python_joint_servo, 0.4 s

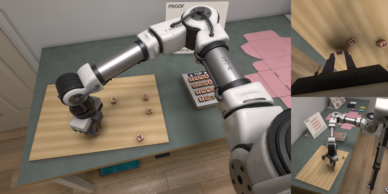R joints 9 95 -100 117 -89 79 48, 529 325 58, -1 0 -100, 86 -51 0, 31. Torso joints 661. Base. Camera 244 208 612, 55 -13 -83, -24 -97 0
arm.servo_j([0.160, 1.663, -1.737, 2.037, -1.557, 1.380, 0.832])
arm.gripper.move(0.031)
torso.move(0.661)
base.move(0.000, 0.000, 0.000)

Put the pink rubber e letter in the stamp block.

arm.servo_j([0.152, 1.643, -1.766, 2.030, -1.587, 1.362, 0.836])
